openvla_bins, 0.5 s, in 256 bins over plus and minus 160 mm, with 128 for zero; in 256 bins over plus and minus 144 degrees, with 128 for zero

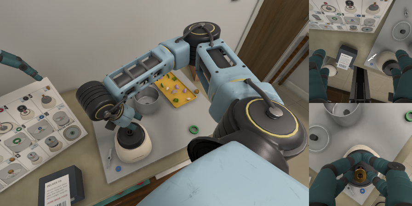R -86 59 536, 18 29 94, 87 39 -29, 0, tips 19 -4 130, 19 9 130, -19 17 131, -19 -19 131. L -381 -45 390, 0 64 77, 69 -56 46, 112, tips 19 66 131, 19 -66 131, -19 -66 131, -19 66 131. Base. Head -46 50. Camera 653, 0 -64 -77

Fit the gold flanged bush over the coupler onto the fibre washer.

128 149 153 128 128 128 1 128 128 128 128 129 128 128 128 128 128 128 128 128 128 128 128 128 128 255 128 128 128 128 128 128 128 128 128 128 128 128 128 128 128 128 128
